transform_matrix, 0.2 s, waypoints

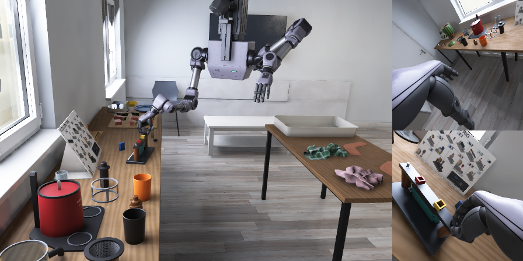R 554 -350 119, 1 0 -100, 63 -77 0, 17, tips 15 31 124, 22 63 125, 5 64 125, -12 41 58, -27 39 53. L 517 347 406, 0 0 -100, -100 0 0, 96, tips 15 12 123, 26 -105 124, 5 -106 125, -16 -106 122, -40 -102 103. Base. Camera 2310 772 743, -88 -39 -28, -41 91 3
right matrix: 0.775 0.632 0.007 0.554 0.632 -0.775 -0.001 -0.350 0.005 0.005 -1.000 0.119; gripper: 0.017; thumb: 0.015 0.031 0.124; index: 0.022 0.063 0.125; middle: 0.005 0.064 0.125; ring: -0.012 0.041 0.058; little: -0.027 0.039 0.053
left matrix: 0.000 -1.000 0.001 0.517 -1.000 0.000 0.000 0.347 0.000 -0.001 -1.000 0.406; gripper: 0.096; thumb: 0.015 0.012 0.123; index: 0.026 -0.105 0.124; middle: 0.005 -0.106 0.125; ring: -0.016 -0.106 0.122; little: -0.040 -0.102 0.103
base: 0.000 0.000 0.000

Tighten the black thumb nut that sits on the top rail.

right matrix: 0.786 0.619 0.000 0.553 0.619 -0.786 -0.006 -0.351 -0.004 0.005 -1.000 0.119; gripper: 0.002; thumb: 0.019 0.068 0.106; index: 0.020 0.043 0.117; middle: 0.005 0.042 0.114; ring: -0.012 0.042 0.056; little: -0.027 0.039 0.051
left matrix: 0.000 -1.000 0.000 0.517 -1.000 0.000 0.000 0.347 0.000 0.000 -1.000 0.406
